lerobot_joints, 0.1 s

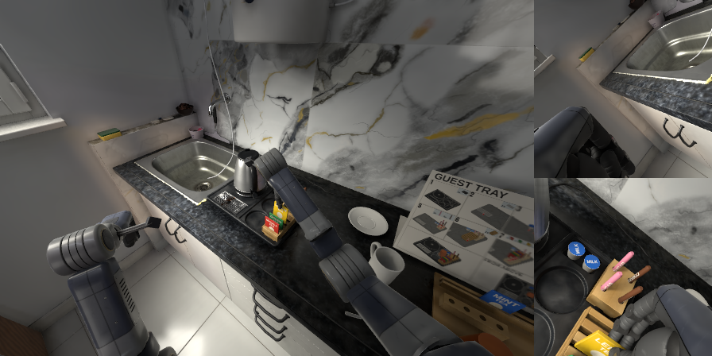R joints -12 61 -28 62 -3 -108 66, 603 -35 987, -11 8 -99, 78 -61 -14, 0, tips 15 39 124, 24 55 125, 6 55 126, -10 42 56, -22 42 51. L joints 17 19 13 124 -5 -91 -2, 443 397 1005, 21 13 -97, -83 -50 -25, 0, tips 21 -44 80, 17 -48 125, 6 -44 74, -10 -40 66, -22 -39 60. Torso joints 598. Base. Camera 121 5 1473, 80 2 -61, 3 -100 0
{"right_j1.pos": -11.8, "right_j2.pos": 60.7, "right_j3.pos": -27.7, "right_j4.pos": 62.2, "right_j5.pos": -2.9, "right_j6.pos": -107.6, "right_j7.pos": 65.8, "right_grip.pos": 1, "right_thumb_x.pos": 15.2, "right_thumb_y.pos": 39.3, "right_thumb_z.pos": 124.3, "right_index_x.pos": 24.2, "right_index_y.pos": 55.0, "right_index_z.pos": 125.5, "right_middle_x.pos": 6.2, "right_middle_y.pos": 54.6, "right_middle_z.pos": 125.6, "right_ring_x.pos": -10.4, "right_ring_y.pos": 42.0, "right_ring_z.pos": 56.0, "right_little_x.pos": -22.1, "right_little_y.pos": 42.0, "right_little_z.pos": 50.9, "left_j1.pos": 16.7, "left_j2.pos": 19.2, "left_j3.pos": 12.7, "left_j4.pos": 124.2, "left_j5.pos": -4.5, "left_j6.pos": -91.3, "left_j7.pos": -1.6, "left_grip.pos": 0, "left_thumb_x.pos": 20.6, "left_thumb_y.pos": -44.4, "left_thumb_z.pos": 80.0, "left_index_x.pos": 17.2, "left_index_y.pos": -47.9, "left_index_z.pos": 124.5, "left_middle_x.pos": 5.8, "left_middle_y.pos": -43.6, "left_middle_z.pos": 74.3, "left_ring_x.pos": -10.3, "left_ring_y.pos": -40.5, "left_ring_z.pos": 66.4, "left_little_x.pos": -22.2, "left_little_y.pos": -38.7, "left_little_z.pos": 59.7, "t1.pos": 598.0, "forward.pos": 0.0, "left.pos": 0.0, "turn_left.pos": 0.0}

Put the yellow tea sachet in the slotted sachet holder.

{"right_j1.pos": -11.7, "right_j2.pos": 59.7, "right_j3.pos": -27.9, "right_j4.pos": 62.6, "right_j5.pos": -3.2, "right_j6.pos": -106.7, "right_j7.pos": 66.2, "right_grip.pos": 0, "right_thumb_x.pos": 16.1, "right_thumb_y.pos": 51.3, "right_thumb_z.pos": 120.6, "right_index_x.pos": 22.9, "right_index_y.pos": 49.5, "right_index_z.pos": 123.5, "right_middle_x.pos": 6.2, "right_middle_y.pos": 48.4, "right_middle_z.pos": 122.6, "right_ring_x.pos": -10.6, "right_ring_y.pos": 42.2, "right_ring_z.pos": 55.8, "right_little_x.pos": -21.7, "right_little_y.pos": 42.0, "right_little_z.pos": 50.8, "left_j1.pos": 16.7, "left_j2.pos": 19.2, "left_j3.pos": 12.8, "left_j4.pos": 124.2, "left_j5.pos": -4.4, "left_j6.pos": -91.3, "left_j7.pos": -1.7, "left_grip.pos": 0, "left_thumb_x.pos": 21.1, "left_thumb_y.pos": -44.2, "left_thumb_z.pos": 80.3, "left_index_x.pos": 17.5, "left_index_y.pos": -48.2, "left_index_z.pos": 124.6, "left_middle_x.pos": 5.8, "left_middle_y.pos": -43.6, "left_middle_z.pos": 74.3, "left_ring_x.pos": -10.3, "left_ring_y.pos": -40.4, "left_ring_z.pos": 66.7, "left_little_x.pos": -22.1, "left_little_y.pos": -38.6, "left_little_z.pos": 59.6, "t1.pos": 598.1, "forward.pos": 0.1, "left.pos": 0.1, "turn_left.pos": 0.0}
